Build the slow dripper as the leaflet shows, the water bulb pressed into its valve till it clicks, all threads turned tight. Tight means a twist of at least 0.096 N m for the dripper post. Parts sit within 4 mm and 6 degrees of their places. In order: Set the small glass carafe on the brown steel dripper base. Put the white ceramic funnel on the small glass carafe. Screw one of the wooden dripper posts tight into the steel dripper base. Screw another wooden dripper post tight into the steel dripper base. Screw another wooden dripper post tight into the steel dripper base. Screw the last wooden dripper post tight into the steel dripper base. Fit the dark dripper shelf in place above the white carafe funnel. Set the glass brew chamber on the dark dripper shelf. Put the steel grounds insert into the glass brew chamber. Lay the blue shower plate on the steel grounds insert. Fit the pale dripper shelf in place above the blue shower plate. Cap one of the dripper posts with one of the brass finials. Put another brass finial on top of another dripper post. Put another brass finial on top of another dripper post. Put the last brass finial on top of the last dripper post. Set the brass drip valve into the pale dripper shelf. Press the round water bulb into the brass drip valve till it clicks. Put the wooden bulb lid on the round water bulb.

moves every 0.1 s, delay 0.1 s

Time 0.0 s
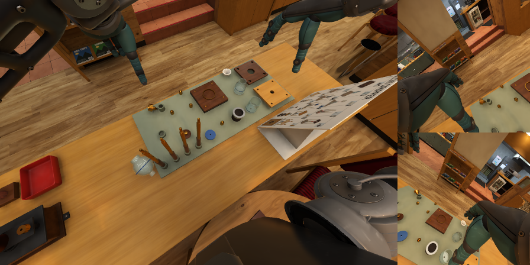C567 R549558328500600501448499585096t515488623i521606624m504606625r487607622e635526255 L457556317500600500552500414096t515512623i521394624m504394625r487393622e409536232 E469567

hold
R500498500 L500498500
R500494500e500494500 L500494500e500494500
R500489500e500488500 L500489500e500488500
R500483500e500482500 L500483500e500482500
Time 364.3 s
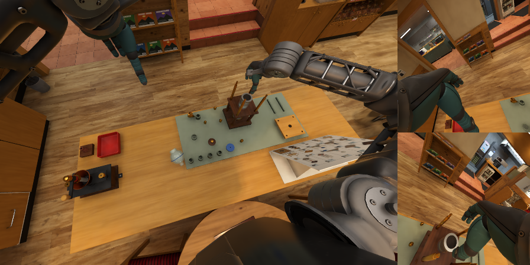C567 R557615356507600499497501600070t514504624i524589625m507590625r490540565e635567288 L462559320500600500551500414096t515512623i521394624m504394625r487393622e413539236 E469567

R457520473500488500500e485501518 Le500500500
R463529471500487500500
R470534469501486501500
R483543467500486501500
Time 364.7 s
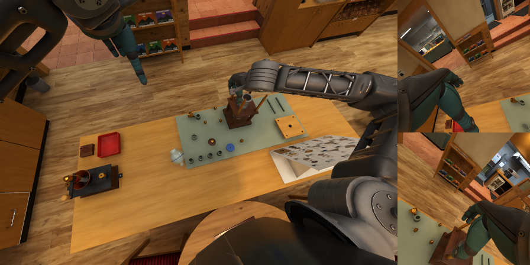C567 R539622345507600501480501598070t515504624i524589625m507590625r490540566e629568295 L462559320500600500551500414096t515512623i521394624m504394625r487393622e413539236 E469567

R494546467500486500500
R504547469500487500500
R511548471500488500500
R514548472500489500500
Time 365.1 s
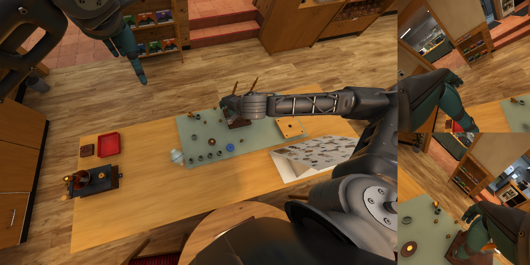C567 R535641331507600503460500592070t515504624i524589625m507590625r490540566e630572294 L462559320500600500551500414096t515512623i521394624m504394625r487393622e413539236 E469567

R515548472500489501500
R515548473500488501500
R516548473500488500500
R515547472500488500500
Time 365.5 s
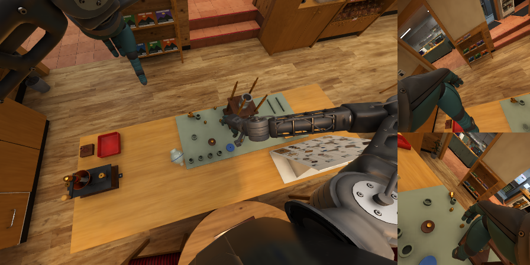C567 R541661320506600504445500584070t515504624i524589625m507590625r490540566e634573289 L462559320500600500551500414096t515512623i521394624m504394625r487393622e413539236 E469567

R514546473500489500500
R511538478500491500500
R508528484500493500500
R504515492
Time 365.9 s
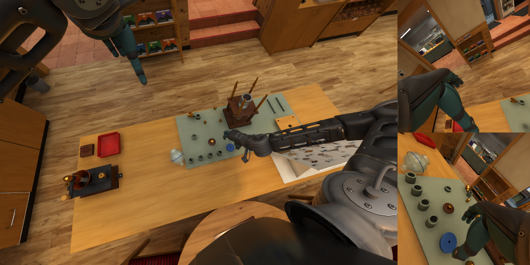C567 R547680309506600505433500574070t515504624i524589625m507590625r490540566e633577289 L462559320500600500551500414096t515512623i521394624m504394625r487393622e413539236 E469567

R502505497500499500500
hold
hold
hold
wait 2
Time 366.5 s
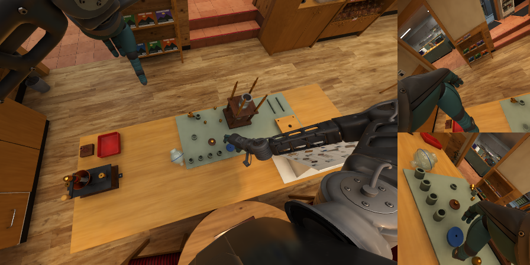C567 R548684306506600506430500572070t515504624i524589625m507590625r490540566e633578290 L462559320500600500551500414096t515512623i521394624m504394625r487393622e413539236 E469567

R501508501t501503500i500498500m500498500
R501517501t501508500i499495500m499496500r500500498
R500520500t500503500i500498500m500498500r500500499e490509510
R500517500t500499500r500500501e489508510
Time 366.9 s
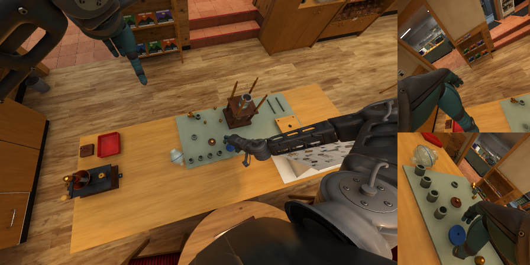C567 R548689307506600505431500572062t515509624i523586625m506587625r490540565e632580291 L462559320500600500551500414096t515512623i521394624m504394625r487393622e413539236 E469567

R500510501r500500501
Ri500501500
hold
hold
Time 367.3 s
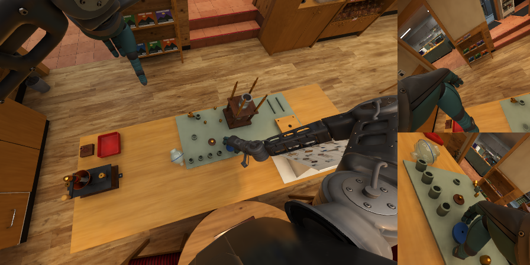C567 R548692307506600505431500572065t515507624i524587625m507587625r490540566e629582294 L462559320500600500551500414096t515512623i521394624m504394625r487393622e413539236 E469567

Rt500505500i500494500m500495500
hold
Rt500505500i500495500m500495500
Rt500504500i500495500m500495500
Rt500504500i500495500m500495500
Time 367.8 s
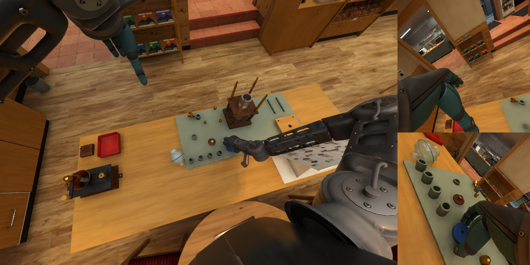C567 R548692307506600505431500572055t515512624i524581625m507582625r490540566e629582294 L462559320500600500551500414096t515512623i521394624m504394625r487393622e413539236 E469567

Rt500504500i500495500m500495500
Rt500504500i500495500m500495500
Rt500504500i500495500m500495500
Rt500499500i500501500m500495500
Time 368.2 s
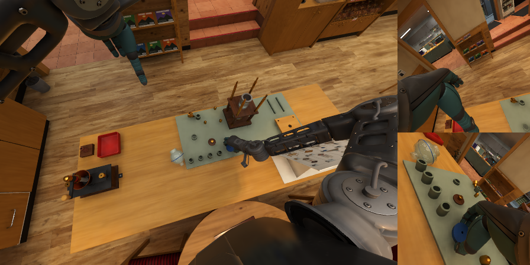C567 R548692307506600505431500572045t515515624i524575625m507576625r490540566e629582294 L462559320500600500551500414096t515512623i521394624m504394625r487393622e413539236 E469567

Rt500502500i500499500m499500500
Rt500508499i499497499m500499499r500500499
Rt501514498i499494499m500497499r500500497
Rt501514498i499494499m500495499
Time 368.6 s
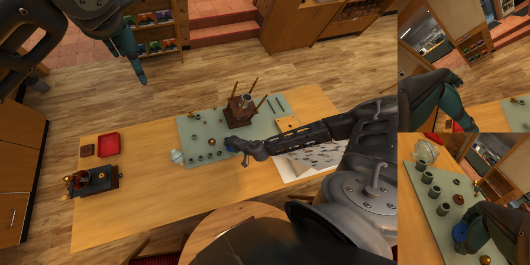C567 R548692307506600505431500572043t515516624i524575625m506575625r490540565e629582294 L462559320500600500551500414096t515512623i521394624m504394625r487393622e413539236 E469567

Ri500492499m500493499r500500497
R500498500r500500497
R499486502500501500500
R497473505500504500500t501513498r500500497
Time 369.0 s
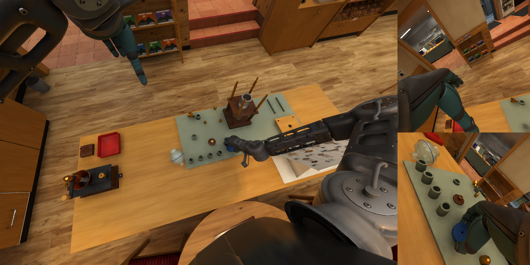C567 R548691307506600505431500572042t515517624i524574625m507574625r490540561e629582294 L462559320500600500551500414096t515512623i521394624m504394625r487393622e413539236 E469567

R492461514500509500500
R488455521500515500500r500501497
R486452526500517500500
R486452526500518500500
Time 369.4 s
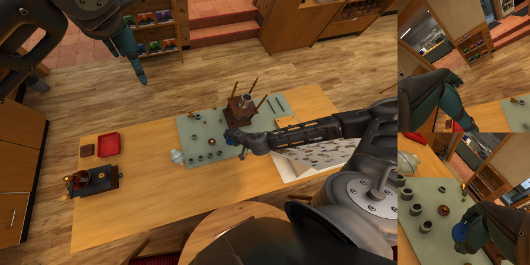C567 R545674313506600504443500582042t515517624i524574625m507574625r490541558e632577291 L462559320500600500551500414096t515512623i521394624m504394625r487393622e412539236 E469567

R486452526500518500500r500501498
R486452526500518500500
R486452526500518500500
R486452526500518500500
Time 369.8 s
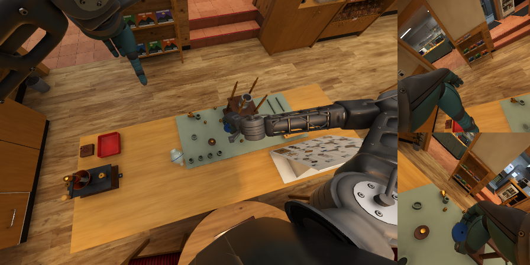C567 R539654324507600502467500594042t515517624i524574625m507574625r490542556e631574293 L462559320500600500551500414096t515512623i521394624m504394625r487393622e413539236 E469567

R487452527500519500500
R490452527500519500500e481492519
R497454527501519500500e484489515
R505457527501519499500
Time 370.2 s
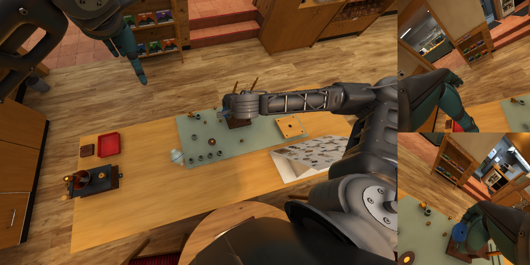C567 R534633335507600500494500600042t515517624i524574625m507574625r490542556e624572300 L462559320500600500551500414096t515512623i521394624m504394625r487393622e413539236 E469567

R514461527500519499500
R522464527500519500500
R532468527500519500500
R539474527500519500500
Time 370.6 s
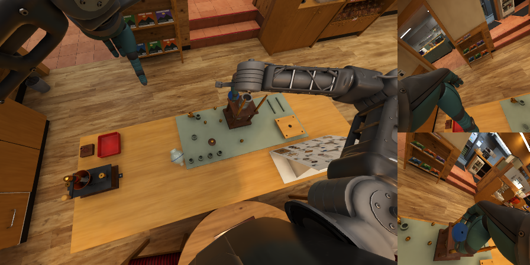C567 R542617347507600498522500598042t515517624i524574625m507574625r490542556e622569303 L462559320500600500551500414096t515512623i521394624m504394625r487393622e413539236 E469567

R542483525500519500500
R542494523500517500500
R535511519500514499500
R525527514500510499500
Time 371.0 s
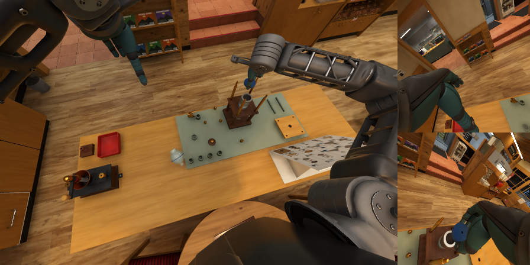C567 R559612357505600496546501589042t515517624i524574625m507574625r490542556e627567298 L462559320500600500550500414096t515512623i521394624m504394625r487393622e412539236 E469567

R514542508501506500500
R506550504501503500500
R502545501
R500533500
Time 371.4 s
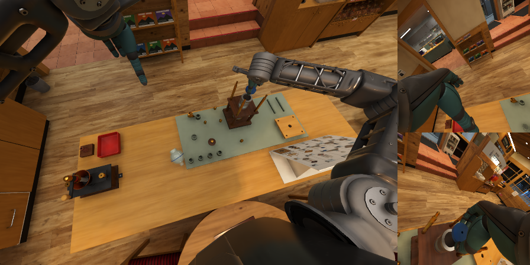C567 R565629360506600496554501584042t515517624i524574625m507574625r490542556e628570297 L462559320500600500551500414096t515512623i521394624m504394625r487393622e412539236 E469567

R500518500
hold
hold
hold
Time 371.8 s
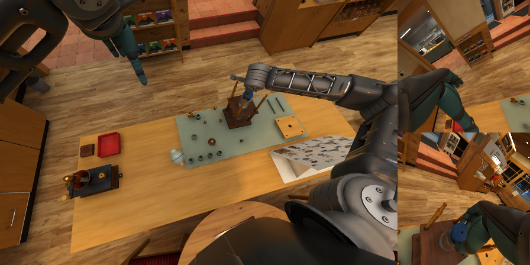C567 R565636360506600496553500585042t515517624i524574625m507574625r490542556e627571297 L462559320500600500551500414096t515512623i521394624m504394625r487393622e412539236 E469567

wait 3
R500501500
R500503500
R500505500499500499500
R500506499
